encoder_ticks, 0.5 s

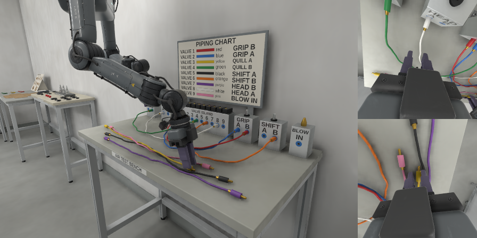R joints -7 3 30 77 -4 -58 18, 344 -484 23, 17 -17 -97, -69 -72 0, 21. L joints -6 24 -63 108 28 -84 82, 235 74 117, 13 7 -99, 70 -71 5, 27. Torso joints 725. Base. Camera 215 -1103 344, 15 95 -26, 99 -16 -3
1964,2077,2390,2919,2001,1390,2258,21,1984,2318,1332,3276,2371,1096,2980,27,725,0,0,2048

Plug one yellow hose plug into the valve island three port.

1969,2076,2367,2905,2021,1400,2260,21,1984,2319,1332,3276,2371,1096,2981,27,725,0,0,2048
